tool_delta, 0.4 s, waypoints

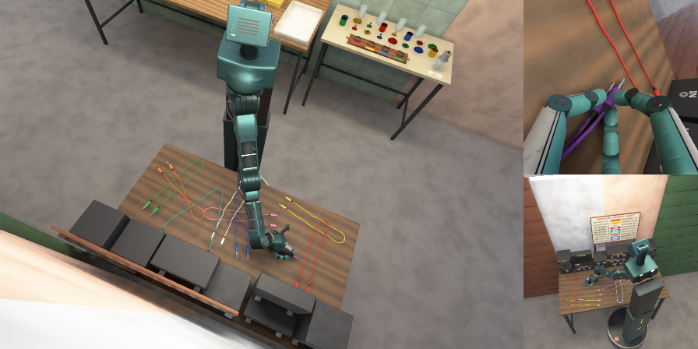R 285 1347 286, 71 62 -33, -8 -39 -92, 13, tips 0 -15 152, 10 6 150, -15 9 153. Base. Camera 1374, 10 88 47, 99 -11 0

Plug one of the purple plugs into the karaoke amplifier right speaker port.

R498498501500499500498t500503500i502501501m503498500 B500500500
